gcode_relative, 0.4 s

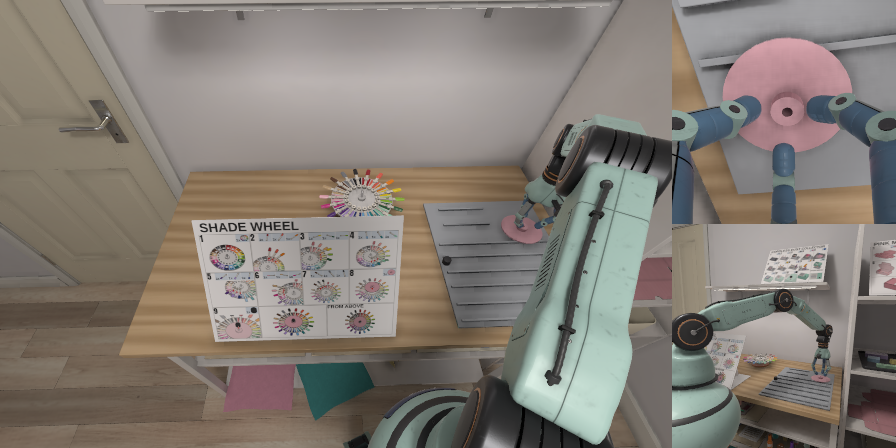R 395 -517 53, -8 1 -100, 81 59 -5, 38, tips 0 -27 147, 23 13 147, -23 13 147. Base. Camera 41 185 741, 59 -20 -78, -33 -95 0

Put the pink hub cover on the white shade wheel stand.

G91 G1 X0.2 Y1.0 Z-4.6 A0.4 B0.4 C0.0 S38.2
